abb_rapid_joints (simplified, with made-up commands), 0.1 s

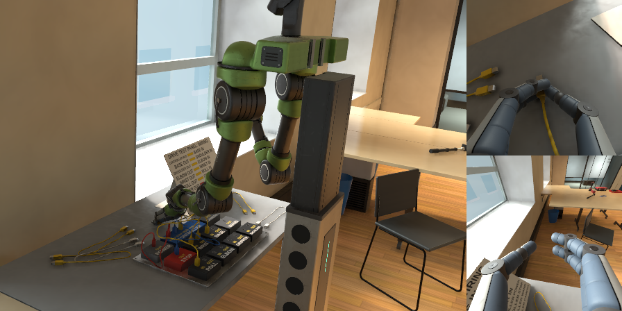R joints 38 7 127 -1 -62 100, 468 -633 426, 15 -93 -34, -98 -19 8, 24, tips 0 -21 145, 12 20 146, -12 20 146. L joints -34 13 63 30 -38 65, 591 -106 18, 73 -4 -69, -32 -90 -29, 0, tips 0 9 143, 12 0 144, -12 -16 147. Torso joints 751. Base. Camera -551 1465 927, 44 -85 -29, -88 -48 7
T_ROB_R: MoveAbsJ [37.6,7.1,127.2,-0.7,-62.5,100.0], v10, fine, tool0;
T_ROB_R: g_MoveTo 23.8;
T_ROB_R: Set_thumb [0.0,-20.9,145.1];
T_ROB_R: Set_index [11.5,19.7,146.4];
T_ROB_R: Set_middle [-11.5,20.1,146.3];
T_ROB_L: MoveAbsJ [-34.4,13.5,63.0,29.7,-38.5,65.1], v10, fine, tool0;
T_ROB_L: g_MoveTo 0.0;
T_ROB_L: Set_thumb [0.0,8.8,143.3];
T_ROB_L: Set_index [11.5,0.4,143.6];
T_ROB_L: Set_middle [-11.5,-15.9,146.6];
Set_torso [751.2];
Set_base [0.0,0.0,0.0];

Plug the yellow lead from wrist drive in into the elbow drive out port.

T_ROB_L: MoveAbsJ [-34.5,11.5,72.4,25.7,-45.0,70.4], v400, fine, tool0;
T_ROB_L: Set_thumb [0.0,-0.2,139.3];
T_ROB_L: Set_index [11.5,3.4,141.6];
T_ROB_L: Set_middle [-11.5,-0.9,140.6];
Set_base [0.0,0.1,0.0];
